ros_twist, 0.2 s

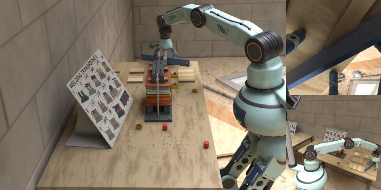R 300 -631 15, 1 -1 -100, -17 -99 1, 100, tips 0 -59 147, 50 29 147, -50 29 146. Base. Camera 632 1452 802, -8 -90 -43, -99 11 -4

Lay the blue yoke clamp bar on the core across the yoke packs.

twist: {linear: {x: 0.001, y: 0.002, z: 0.032}, angular: {x: 0.00, y: 0.00, z: 0.00}}
gripper: {position: 0.100}
thumb: {thumb_x: 0.000, thumb_y: 0.000, thumb_z: 0.000}
index: {index_x: 0.000, index_y: 0.000, index_z: 0.000}
middle: {middle_x: 0.000, middle_y: 0.000, middle_z: 0.000}
cmd_vel: {linear: {x: 0.000, y: 0.000}, angular: {z: 0.00}}
